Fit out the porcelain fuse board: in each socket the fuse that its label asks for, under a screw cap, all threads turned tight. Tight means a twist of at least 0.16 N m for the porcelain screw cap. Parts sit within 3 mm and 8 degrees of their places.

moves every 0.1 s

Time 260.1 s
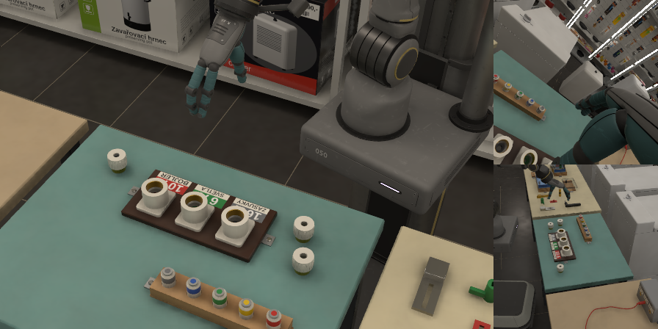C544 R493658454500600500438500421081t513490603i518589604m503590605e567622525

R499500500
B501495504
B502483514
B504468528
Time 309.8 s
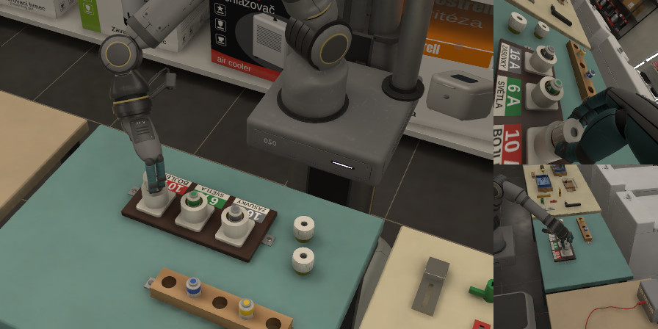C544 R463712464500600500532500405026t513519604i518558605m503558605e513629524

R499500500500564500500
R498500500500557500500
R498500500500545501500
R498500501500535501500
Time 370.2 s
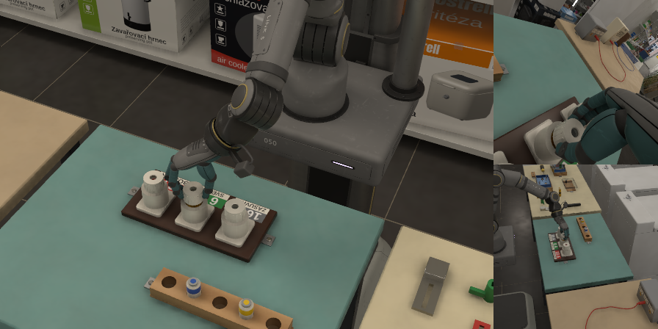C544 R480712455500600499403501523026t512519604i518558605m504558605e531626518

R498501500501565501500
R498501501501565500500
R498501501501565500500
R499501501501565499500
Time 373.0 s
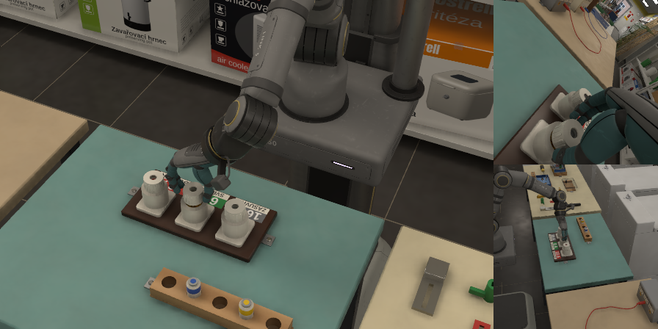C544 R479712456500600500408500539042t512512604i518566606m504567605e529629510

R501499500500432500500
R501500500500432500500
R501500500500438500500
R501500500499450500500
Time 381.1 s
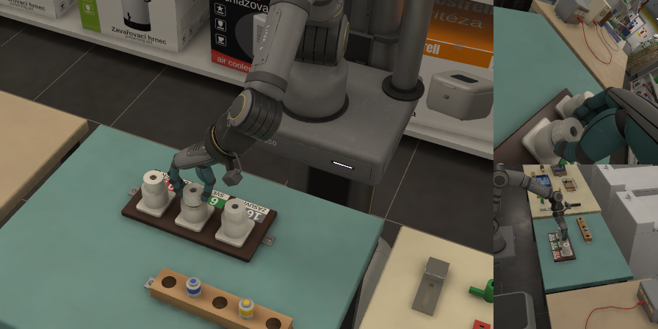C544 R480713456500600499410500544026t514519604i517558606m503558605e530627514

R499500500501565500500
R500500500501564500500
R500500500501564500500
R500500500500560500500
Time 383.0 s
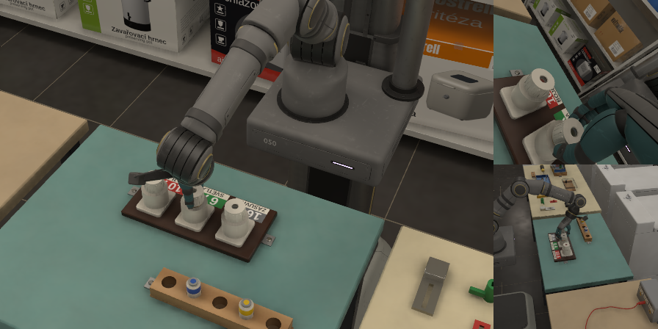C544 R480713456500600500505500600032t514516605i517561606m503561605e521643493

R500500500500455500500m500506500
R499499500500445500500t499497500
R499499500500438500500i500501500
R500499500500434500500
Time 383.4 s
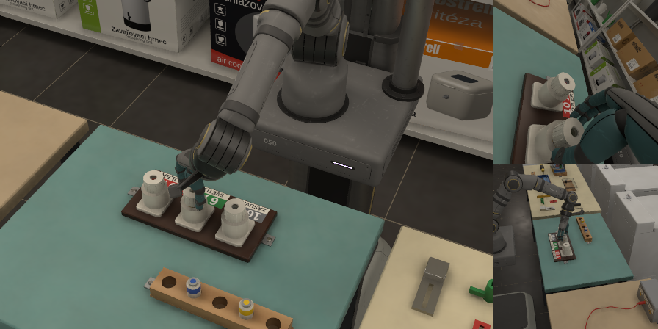C544 R480713456500600500447500585043t513511605i517567606m503566605e527635500

R500499500500432500500
R501499500500432500500
R501500499500432500500
R501500500500432500500
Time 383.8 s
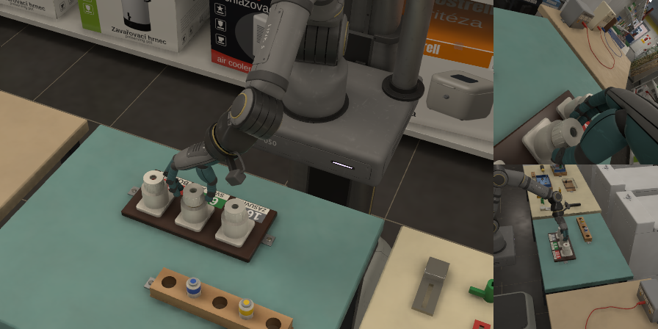C544 R480713456500600500402500519042t513511605i517567606m503566605e531626516

R500500500500434500500
R500500500500444500500
R500500500500456500500
R500500499500465499500
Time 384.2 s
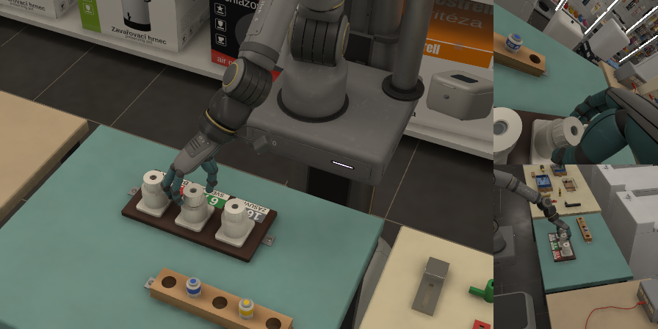C544 R480713456500600501410500456042t513511605i517567606m503566605e533623529

R500500500500468499500
R499499500499470500500
R499499500499472500500
R498499500500474501500
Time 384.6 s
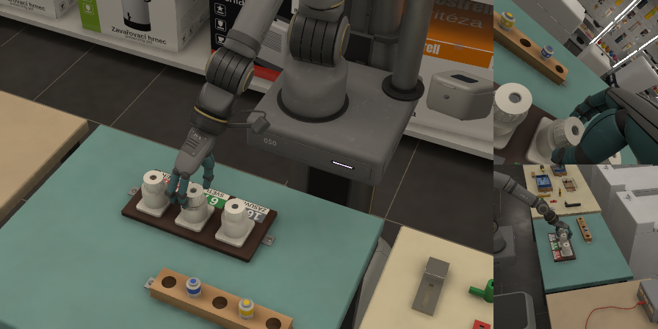C544 R480713456500600500436500423042t513511605i517567606m503566605e533623531

R499500499500475500500
R499500499500475500500
R500500499500472500500
R500499499499462500500
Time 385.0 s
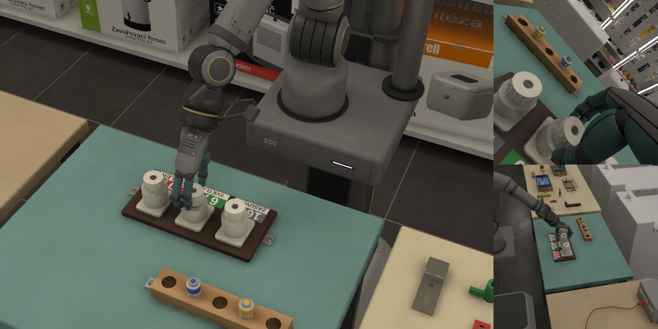C544 R480713456500600501458501409042t513511605i517567606m503566605e531623530

R500499499499450500500
R499498499499440500500
R499499499499435500500
R499500500499433500500
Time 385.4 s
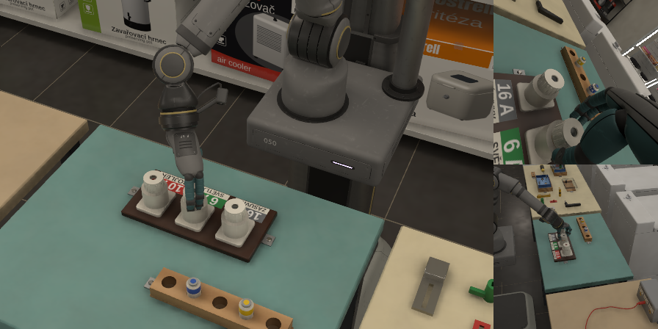C544 R480712456499600501525501403042t513511605i517567606m503566605e524626521

R500500500500432499500
R500500501500431499500
R500500501500431499500
R500501501500431499500
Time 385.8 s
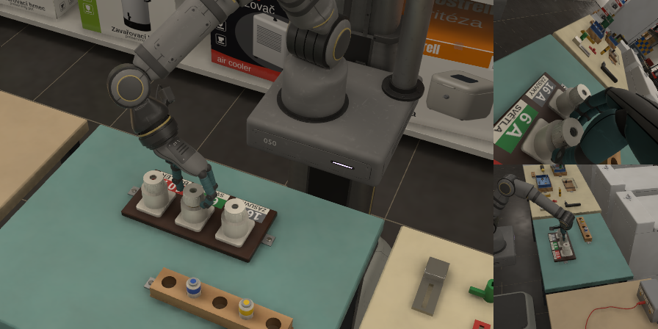C544 R480713456499600500583500444042t513511605i517567606m503566605e513635508

R500500501500432500500
R500500500500438500500
R499499500500446500500e498520477
R499499500501459500500
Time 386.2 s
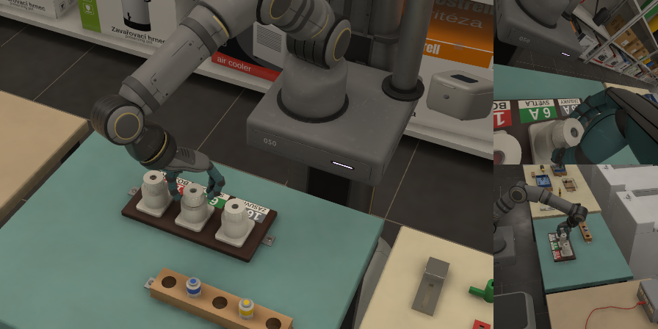C544 R480713456500600499596500527042t513511605i517567606m503566605e508643499

R500499500501471500500
R500500500500484500500
R500500500
R500500500500498500500
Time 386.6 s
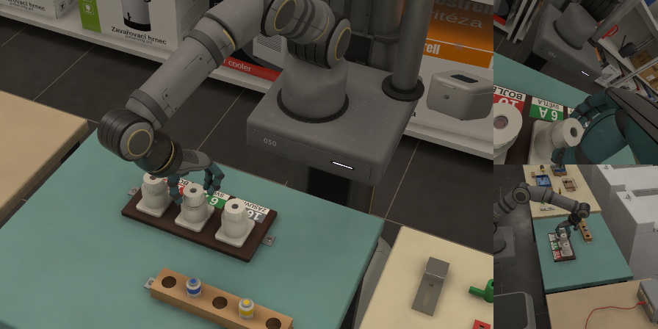C544 R480713456500600500586500552042t513511605i517567606m503566605e509646496

hold
hold
Rt500502500i500498500m500498500
Rt500506500i500495500m500495500
Ri500494500
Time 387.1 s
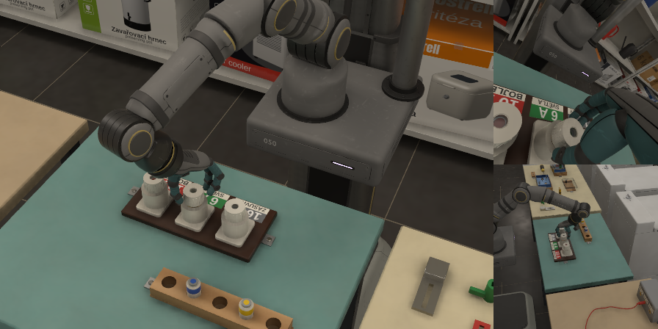C544 R480713456500600500585500552039t513513605i517565606m503565605e509646496

Rt500505500i500494500m500495500
Rt500505500i500493500m500495500
Rt500499500i500493500m500495500
Rt500499500i500498500m500495500
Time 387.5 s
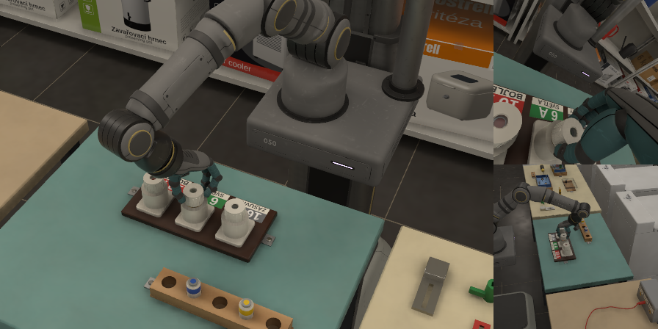C544 R480713456500600500586500552030t513516605i517559606m503558605e509646496

Ri500499499m500495500
Rt500509498i500492498m500499499
Rt501517497i500486497m500496498
Rt502524494i500482495m501493497
R499500500500505500500t502519495i499484495m501494497
R499500500500513500500m500494498
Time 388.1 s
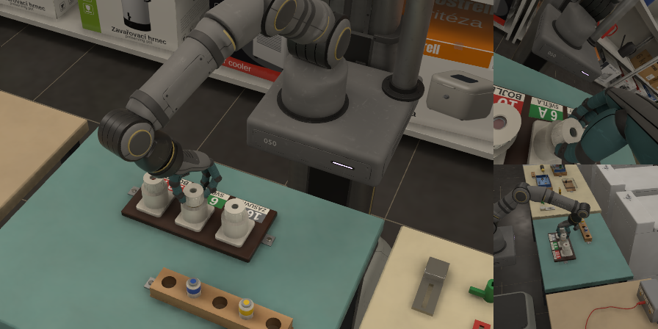C544 R480713456500600500587500549026t512518604i518557606m504557605e509646496

R499500500500525500500t502520495i499484495m500494498
R499500500500537500500t503522494i499483494m500493498
R499500500500549500500
R499500500499558500500
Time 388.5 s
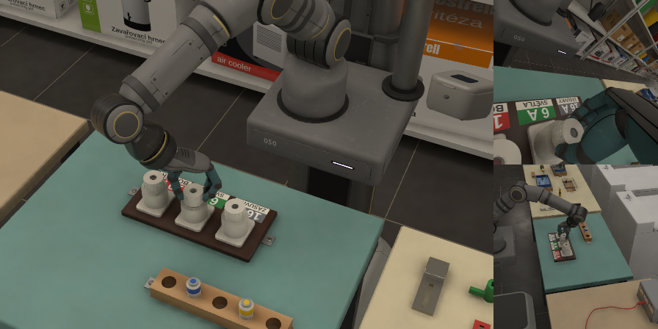C544 R480713456500600500600500506026t512518604i517557606m503556605e509642500

R499500500499563500500
R499500500500565500500
R499500500500566500500
R499500500500566500500
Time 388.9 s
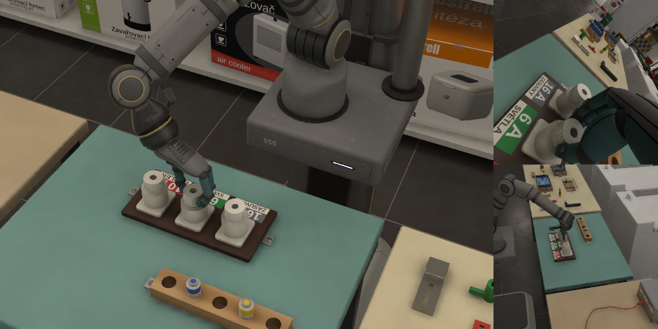C544 R480713456500600500576500435026t512518604i517557606m503556605e514633510

R499500500500565500500
R499500501500565500500
R499500501500565500500
R499500501499565500500
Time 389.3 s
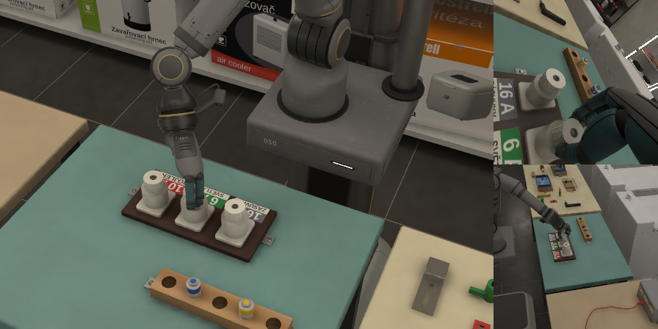C544 R480713455500600501509501400026t512518604i517557606m503556605e525626522

R499500501499555500500
R500500501499542500500
R500500501500531500500
R500500501500527500500
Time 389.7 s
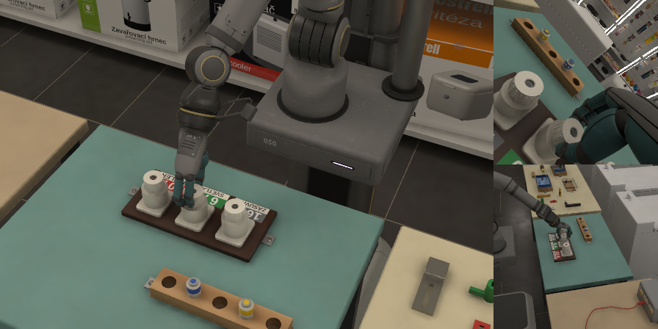C544 R480713456500600500459500409026t512519604i517558606m503557605e531623530

R500500501500525500500
R500500501500525500500
R501500501500525500500
R501500501500525500500
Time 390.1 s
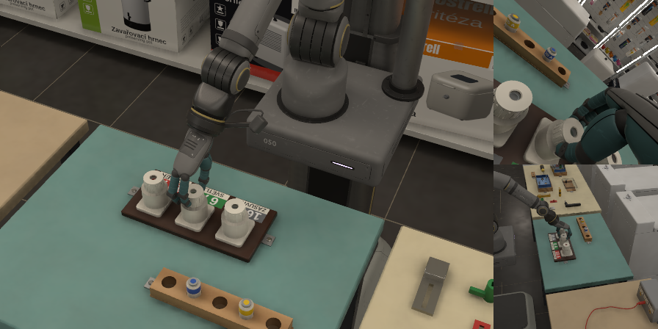C544 R480713456501600500434500425026t512519604i517558606m503557605e532623531

R500500501500525500500
R500500500500525501500
R500500500501532501500
R500500500501545501500
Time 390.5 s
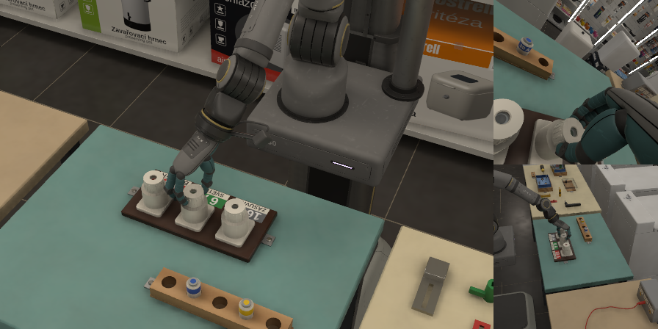C544 R480713456500600500413500451026t512519604i517558606m503557605e533623529

R499500500500557500500
R499500500500563501500
R500500500500565501500e497513454
R500500500501565501500
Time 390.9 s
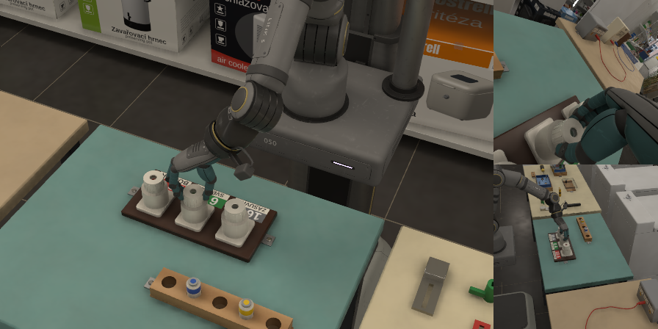C544 R480713456500600500403500523026t512518604i517558606m503557605e531626518

R500500500501564500500
R500500500501564500500
R500500500500562500500
R500500500500559500500t505522494i500482495
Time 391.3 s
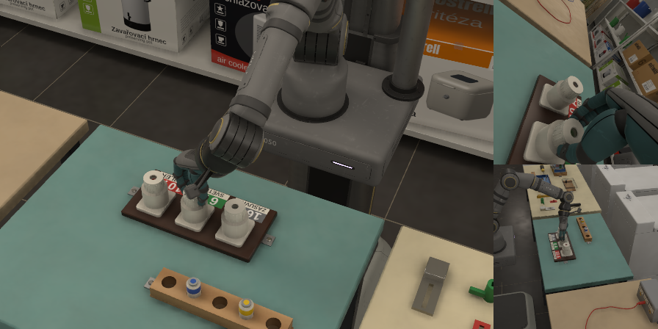C544 R480713456500600500445500584026t509519604i517557606m503557605e529634501

R500500500500552500500
R501500500500545500500
R501499500500539500500t511522494
R501500500500533499500
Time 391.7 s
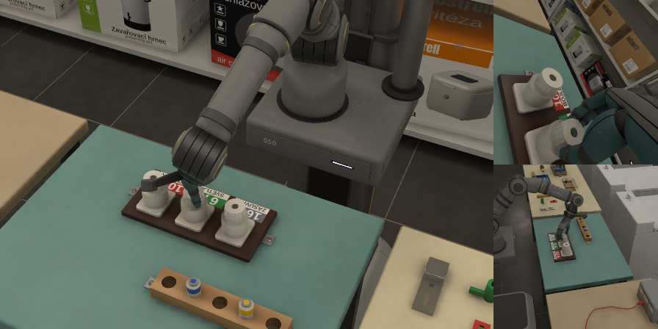C544 R480713456500600500495500600025t506519604i519557606m503557605e524641493

R500500500500527499500t514522494i498483494
R500500500500521499500
R501499500500515500500
hold
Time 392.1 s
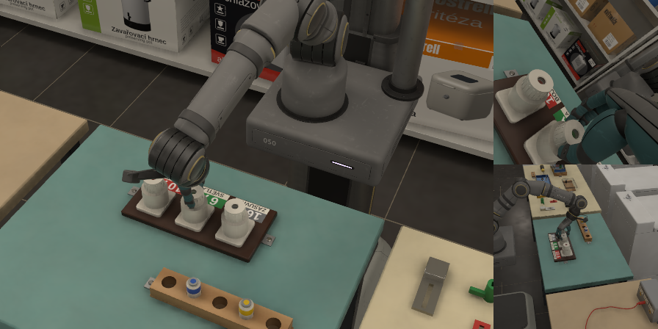C544 R479713456500600500519500598026t508519604i519555606m503558606e520645491

R502499499t513522493m500491497
hold
Rt514523493
hold
Rt508512498i498492498m500495499
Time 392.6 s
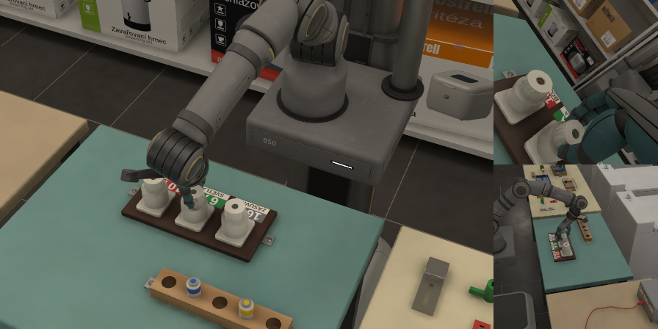C544 R479713456499600501520500598026t511519604i519555606m503558606e520645491

Rt499500500i500499500m500499500
Rt494498500i500501500m500501500
R503500499t495498500i500502500m500501500
Rt497498499i500502499m500502499
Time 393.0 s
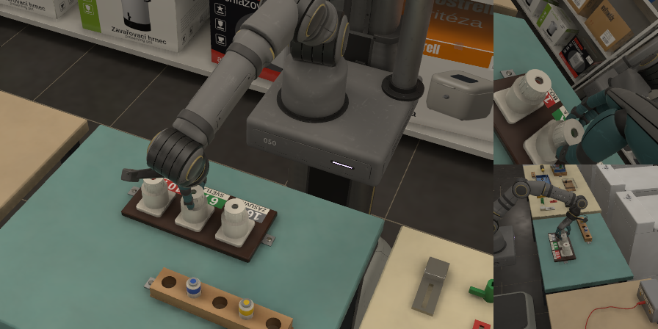C544 R480713456500600500521500598030t509517605i520559606m503560606e520645491

Rt499498499i500502499m500503499
Rt501493499i499509499m500508499
Rt502489500i499516499m500512500
Rt503489501i498515500m500511500
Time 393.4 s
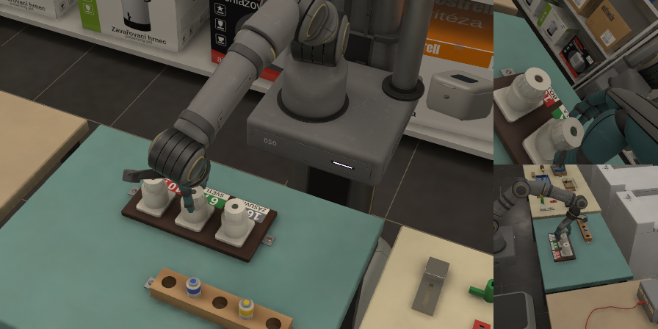C544 R480713456500600500521500598049t510509604i519571605m503570605e520645491

Ri498508500
Rt502497500
hold
R500498500i500499500
R500496500
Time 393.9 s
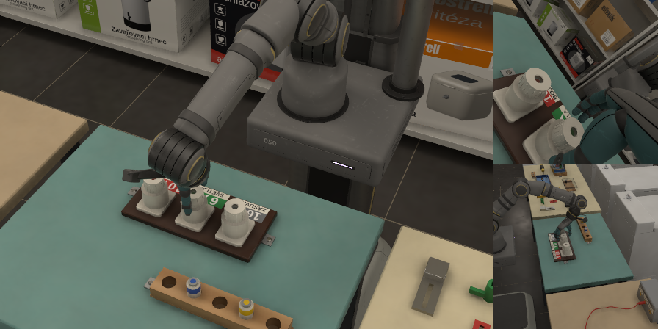C544 R480713456500600500521500598058t512504604i518575605m503574605e520645491

R500489500500498500500
R499481501500495500500
R500470502500488500500
R501460503500477500500
